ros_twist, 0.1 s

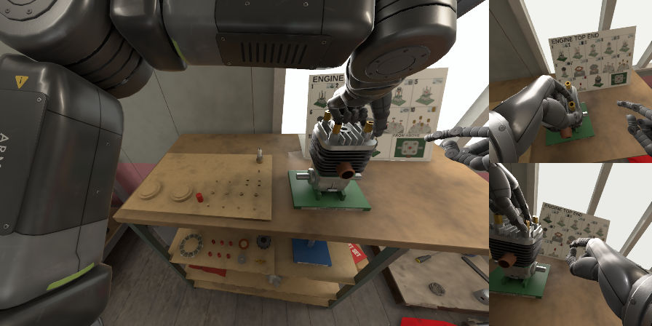R 528 -193 179, 29 49 -82, 92 9 38, 0, tips 33 78 94, 29 110 121, 5 40 64, -10 38 59, -22 37 55. L 544 -57 239, 24 -44 -87, -88 -47 0, 15, tips 15 -26 125, 15 -67 125, 7 -44 74, -10 -40 66, -22 -39 60. Base. Head 25 30. Camera 167 36 410, 68 37 -64, 41 -91 -8

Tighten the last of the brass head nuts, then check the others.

right_twist: {linear: {x: 0.000, y: 0.000, z: 0.000}, angular: {x: 0.00, y: 0.00, z: 0.00}}
right_gripper: {position: 0.000}
right_thumb: {thumb_x: 0.000, thumb_y: 0.000, thumb_z: 0.000}
right_index: {index_x: 0.000, index_y: 0.000, index_z: 0.000}
right_middle: {middle_x: 0.000, middle_y: 0.000, middle_z: 0.000}
right_ring: {ring_x: 0.000, ring_y: 0.000, ring_z: 0.000}
right_little: {little_x: 0.000, little_y: 0.000, little_z: 0.000}
left_twist: {linear: {x: -0.003, y: 0.002, z: 0.007}, angular: {x: -0.01, y: 0.00, z: 0.47}}
left_gripper: {position: 0.015}
left_thumb: {thumb_x: 0.000, thumb_y: 0.000, thumb_z: 0.000}
left_index: {index_x: 0.000, index_y: 0.000, index_z: 0.000}
left_middle: {middle_x: 0.000, middle_y: 0.000, middle_z: 0.000}
left_ring: {ring_x: 0.000, ring_y: 0.000, ring_z: 0.000}
left_little: {little_x: 0.000, little_y: 0.000, little_z: 0.000}
cmd_vel: {linear: {x: 0.000, y: 0.000}, angular: {z: 0.00}}
head: {pan: 0.00, tilt: 0.00}
